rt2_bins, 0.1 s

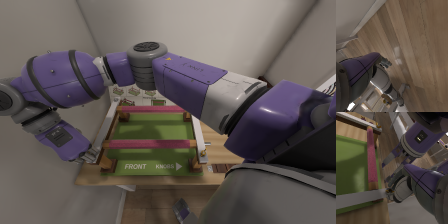R 413 55 964, 17 5 -98, -96 -21 -18, 17, tips 15 31 124, 24 63 125, 6 63 125, -10 40 66. L -196 246 483, -65 -65 -40, 31 -70 64, 96, tips 15 12 123, 21 -106 124, 4 -106 125, -13 -107 122. Base. Head -40 50. Camera 139 -49 1325, 49 -42 -76, -64 -76 0

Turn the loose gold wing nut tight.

0 127 128 127 128 127 87 210 128 128 128 128 128 128 128 128 128 128 128 128 128 128 128 128 128 128 0 128 128 128 128 128 128 128 128 128 128 128 128 128 128 128 128 128
